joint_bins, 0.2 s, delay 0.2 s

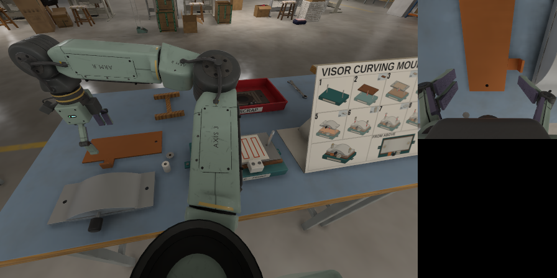R joints 20 111 -81 99 -67 94 -8, 636 267 909, 0 0 -100, -100 0 0, 116. Torso joints 557. Base. Head -10 48. Camera 234 -14 1285, 66 -12 -74, -17 -98 0

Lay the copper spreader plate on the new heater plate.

142 123 127 141 124 124 125 246 128 128 128 128 128 128
